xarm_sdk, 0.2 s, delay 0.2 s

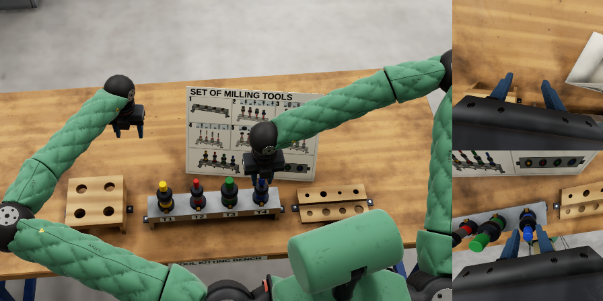R 509 123 982, 0 0 -100, 8 -100 0, 33. L 723 517 952, 0 0 -100, -8 -100 0, 59. Base. Camera -387 272 2426, 57 -3 -82, -5 -100 0
right.set_servo_cartesian([509.3, 123.1, 982.0, 179.9, -0.1, 4.6])
right.set_gripper_position(256)
left.set_servo_cartesian([723.3, 517.4, 951.9, 179.9, -0.3, -4.9])
left.set_gripper_position(460)
base.move(0.0, 0.0, 0.0)

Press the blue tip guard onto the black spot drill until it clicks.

right.set_servo_cartesian([508.1, 115.0, 1026.5, 179.9, -0.1, 4.6])
right.set_gripper_position(411)
left.set_servo_cartesian([723.2, 517.4, 952.0, 179.9, -0.2, -4.9])
base.move(0.0, -0.1, 0.0)
